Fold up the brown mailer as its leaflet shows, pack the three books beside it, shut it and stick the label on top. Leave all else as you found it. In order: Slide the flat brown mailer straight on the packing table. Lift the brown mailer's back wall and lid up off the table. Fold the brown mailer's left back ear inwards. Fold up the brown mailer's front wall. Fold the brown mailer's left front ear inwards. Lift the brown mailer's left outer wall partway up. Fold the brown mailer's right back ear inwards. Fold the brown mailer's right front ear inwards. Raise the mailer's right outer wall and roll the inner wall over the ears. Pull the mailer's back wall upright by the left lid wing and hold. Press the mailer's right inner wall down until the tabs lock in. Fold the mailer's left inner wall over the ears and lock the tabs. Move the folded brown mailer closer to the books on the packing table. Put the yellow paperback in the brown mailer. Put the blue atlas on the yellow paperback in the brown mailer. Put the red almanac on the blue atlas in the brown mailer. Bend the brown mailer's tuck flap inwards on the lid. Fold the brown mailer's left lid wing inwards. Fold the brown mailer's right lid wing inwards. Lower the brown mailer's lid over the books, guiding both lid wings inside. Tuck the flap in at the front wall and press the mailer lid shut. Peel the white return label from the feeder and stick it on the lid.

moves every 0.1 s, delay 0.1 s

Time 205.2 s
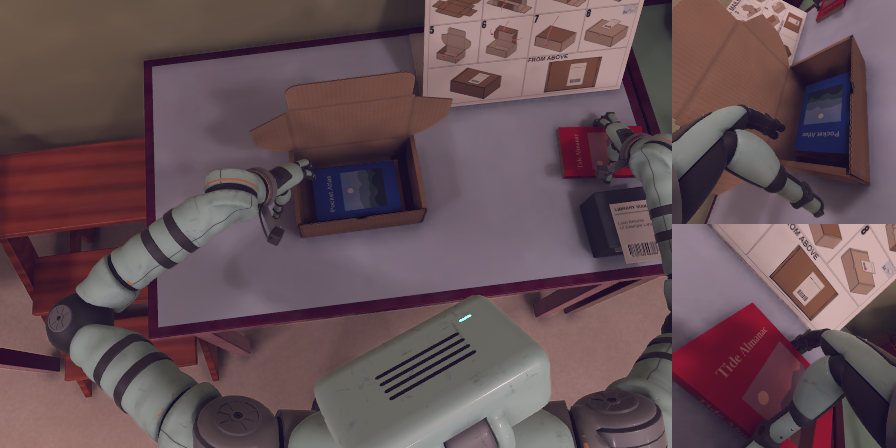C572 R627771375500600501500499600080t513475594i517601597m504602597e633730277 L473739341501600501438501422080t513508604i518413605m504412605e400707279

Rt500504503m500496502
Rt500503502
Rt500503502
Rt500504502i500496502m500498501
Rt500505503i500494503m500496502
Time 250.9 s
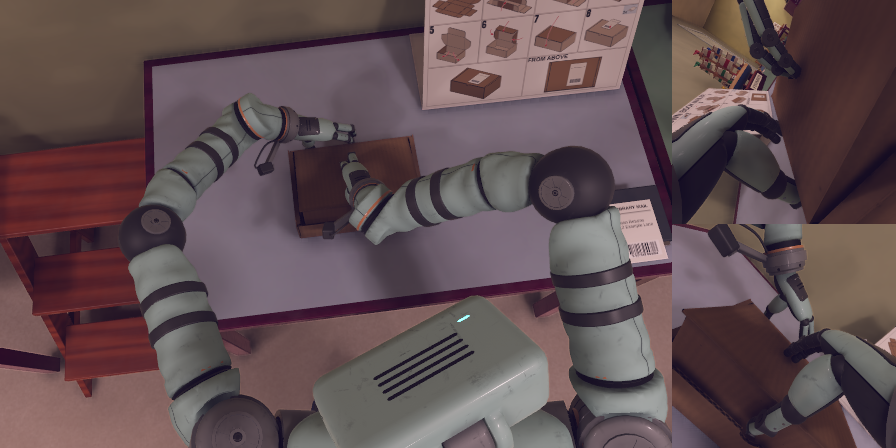C572 R499746345494600504481495598080t512494604i517587604m502589604e563656310 L489757375524596516404526491067t513501605i518421605m504421605e429692307

R501505496487499498500t501495499i501503500m502503501
R501505497488499498500t500497499i501501500
R501505498490499498500
R501502498494500499500t500501500i500499500m502499501
R501502497497500500500
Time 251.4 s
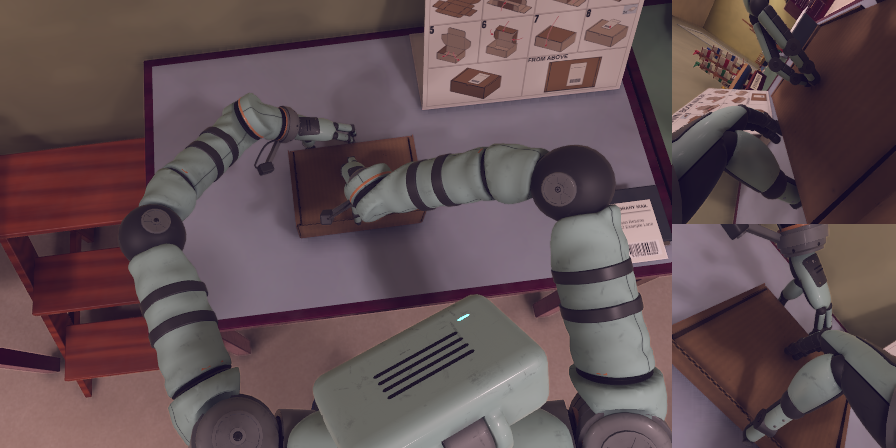C572 R499748344498599485480515597080t513489603i518590604m503594603e564658311 L489757375524596516404526491068t513501605i518420605m504421605e429692307

Rm502498502
Rm502497502 Li501500500
R500500497i500498500m501495502 L500496500t500503500i501497500m500496500
R500489497t500506501i500493500m500490501 L496485501t500508499i501492499m500491500
R502477498t500511501i500491499m500485501 L490472502i500492499
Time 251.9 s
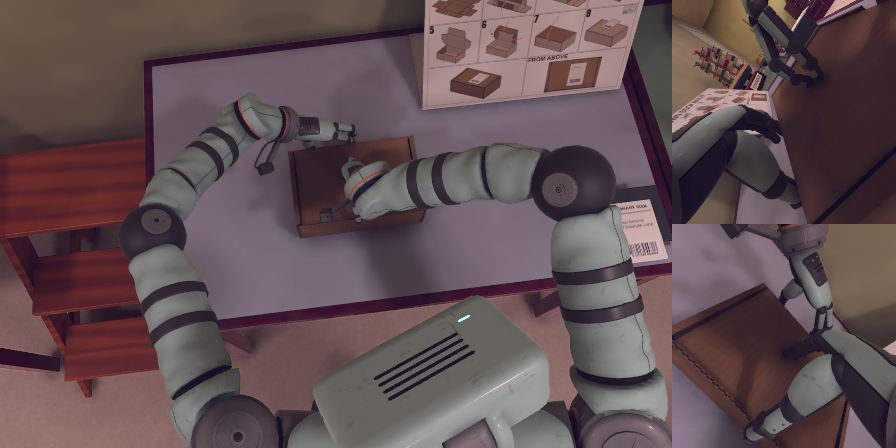C572 R499748343498599484481515597080t513490603i518585606m503594604e564658311 L489756375524596516404526491069t513501605i518419605m504420605e429692307

R513474500501500501500t500516501i500493499m500488500e514483495 L483465500500499501500i500496499
R527480501505500501500t500514500i500492499m500488500 L476466497499497502500i499499500
R540487503508501500500t500513500i500488500m500488500 L471476493498493504500
R549493506511502500500t500514500i500487500m500488500 L467487492496490507500
R552496507511502501500t500512500i500488500m500488500 L466493491495488509500
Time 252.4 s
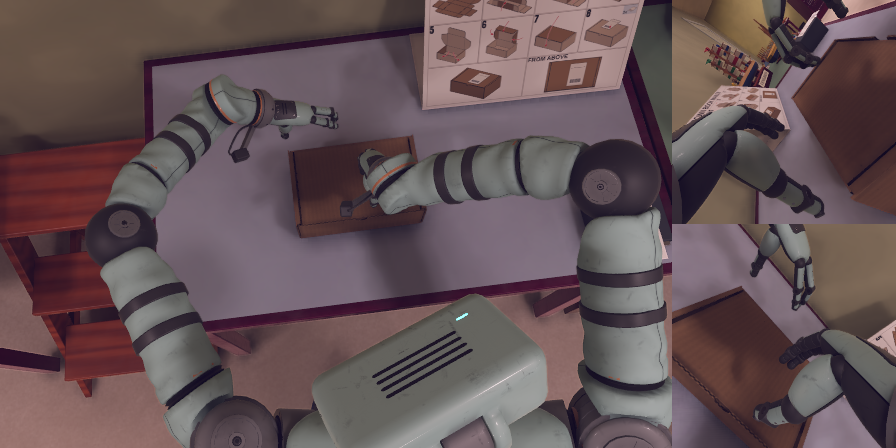C572 R510738345498599490481509598052t513508604i517571605m503574605e574648308 L478742375520597516404522485080t513509604i518412604m504412605e422680302

R552496507511502501500t500504500i500495500m500488500 L466495490495486509500
R552496507512502500500t500503500i500496500m500495500 L465495490495486509500
R552496507512502500500t500502500m500495500 L465495490494486509500
R552497507511502501500t499500500i501500500m500501500 L465496490494486510500
R552497507511502501500t500507499i500495499m500496500e553519487 L465496491495486510500
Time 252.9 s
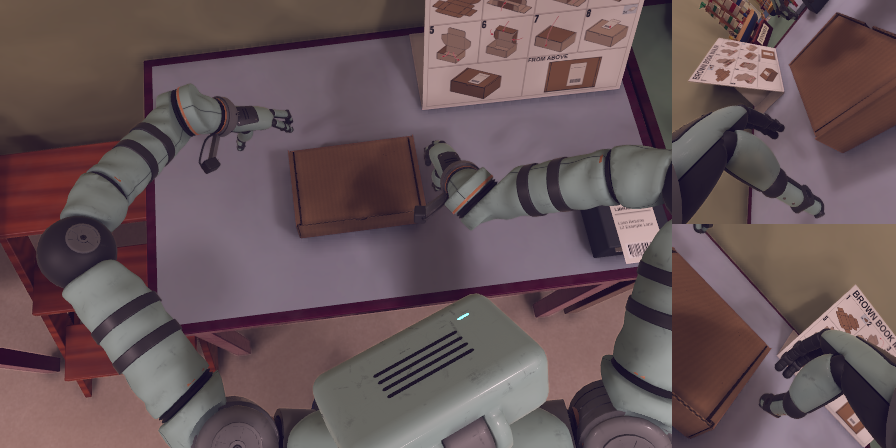C572 R538736350496599513484486598030t513518604i517560605m503561605e599648305 L457740370500600509409504459080t513509604i517412605m504412605e414668294

R552497506512502500500t500501500i500499500m500499500 L465496491495486509500
R550497504512501500500t501507499i500495499m500497499 L467496491495487509500
R547497501513501501500t500499500i500502500m500500501e548526474 L480497494497492506500
R545497497514500502500m500501500
R543499493514499502500t500497501 L500498499
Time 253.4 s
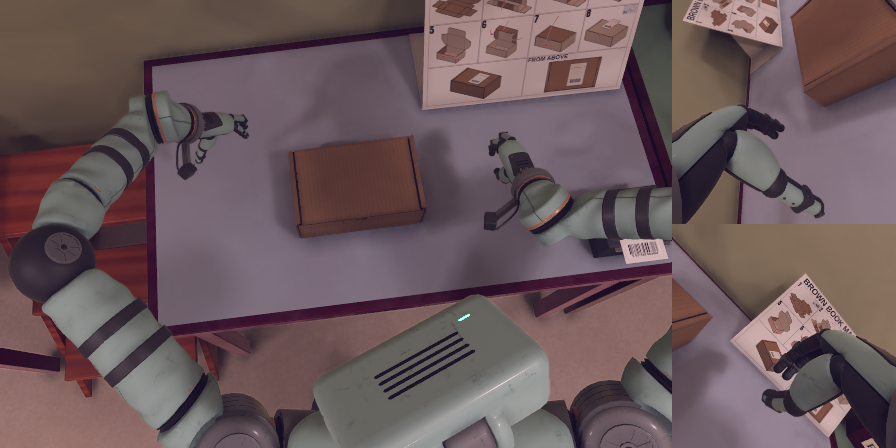C572 R566735354495593535488464593021t513523604i518556605m503558605e628659293 L439738365484599499421487440080t513509604i517412605m504412605e412660289

R540500489515499502500
R537500483516498503500
R534500479517497503500
R531500476517496503500
R530501474518495503500
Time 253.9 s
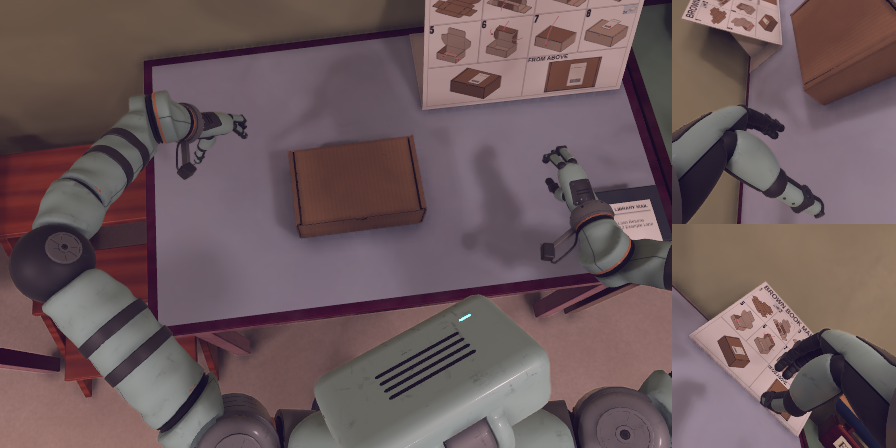C572 R588735348489579561487438578027t513520605i518559605m503559605e647670271 L439738365484599499421486440080t513509604i517412605m504412605e412660289

R530502473518495503500
R527502475516496503500
R515501484510497502500
hold
hold
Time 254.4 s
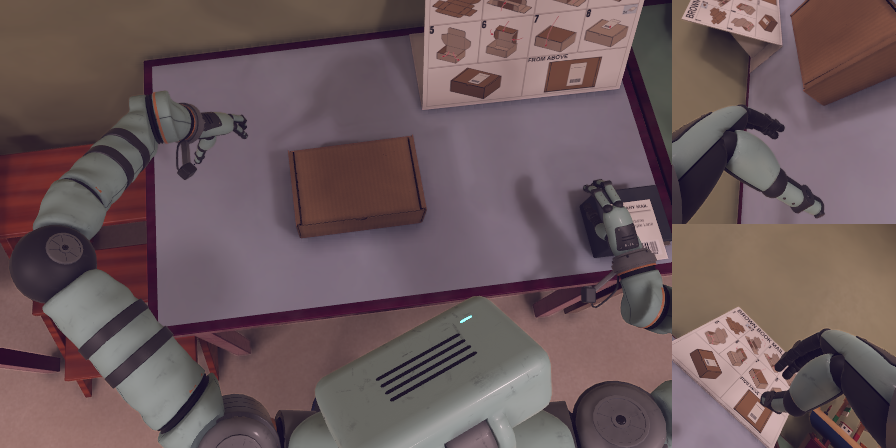C572 R602735336480558579486419556027t513520605i518559605m503559605e652674258 L439738365484599499421486440080t513509604i517412605m504412605e412660289

hold
R500498499
hold
hold
hold
